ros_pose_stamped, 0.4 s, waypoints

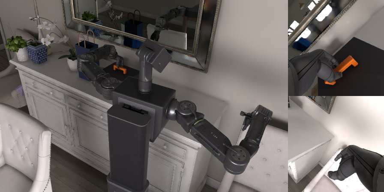R 306 -478 1152, -2 20 -98, 100 10 0, 22, tips 13 15 105, 13 63 106, 5 36 62, -8 34 55, -18 33 50. L 602 473 1106, 1 -1 -100, -99 15 -1, 13, tips 12 -25 104, 17 -51 105, 3 -51 105, -11 -51 102, -23 -48 91. Base. Camera -917 -451 2078, 74 35 -57, 45 -89 4
right_pose: {position: {x: 0.3056, y: -0.4782, z: 1.1518}, orientation: {x: -0.669, y: -0.737, z: -0.068, w: 0.074}}
right_gripper: {position: 0.0219}
right_thumb: {thumb_x: 0.0128, thumb_y: 0.0153, thumb_z: 0.1045}
right_index: {index_x: 0.0127, index_y: 0.0634, index_z: 0.1057}
right_middle: {middle_x: 0.0049, middle_y: 0.0363, middle_z: 0.0620}
right_ring: {ring_x: -0.0084, ring_y: 0.0340, ring_z: 0.0554}
right_little: {little_x: -0.0182, little_y: 0.0327, little_z: 0.0503}
left_pose: {position: {x: 0.6020, y: 0.4726, z: 1.1061}, orientation: {x: 0.650, y: -0.760, z: 0.008, w: 0.001}}
left_gripper: {position: 0.0134}
left_thumb: {thumb_x: 0.0119, thumb_y: -0.0253, thumb_z: 0.1040}
left_index: {index_x: 0.0173, index_y: -0.0512, index_z: 0.1052}
left_middle: {middle_x: 0.0034, middle_y: -0.0513, middle_z: 0.1052}
left_ring: {ring_x: -0.0109, ring_y: -0.0513, ring_z: 0.1023}
left_little: {little_x: -0.0233, little_y: -0.0477, little_z: 0.0915}
base: {forward: 0.0000, left: 0.0000, turn_left: 0.000}

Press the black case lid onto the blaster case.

right_gripper: {position: 0.0216}
right_thumb: {thumb_x: 0.0129, thumb_y: 0.0154, thumb_z: 0.1045}
right_index: {index_x: 0.0126, index_y: 0.0628, index_z: 0.1057}
right_middle: {middle_x: 0.0048, middle_y: 0.0364, middle_z: 0.0622}
right_ring: {ring_x: -0.0084, ring_y: 0.0341, ring_z: 0.0548}
right_little: {little_x: -0.0172, little_y: 0.0327, little_z: 0.0503}
left_pose: {position: {x: 0.6012, y: 0.4727, z: 1.0946}, orientation: {x: 0.650, y: -0.760, z: 0.008, w: 0.001}}
left_gripper: {position: 0.0000}
left_thumb: {thumb_x: 0.0124, thumb_y: -0.0512, thumb_z: 0.0930}
left_index: {index_x: 0.0170, index_y: -0.0363, index_z: 0.0993}
left_middle: {middle_x: 0.0035, middle_y: -0.0436, middle_z: 0.1019}
left_ring: {ring_x: -0.0099, ring_y: -0.0473, ring_z: 0.1013}
left_little: {little_x: -0.0232, little_y: -0.0466, little_z: 0.0912}
base: {forward: 0.0000, left: -0.0001, turn_left: 0.000}
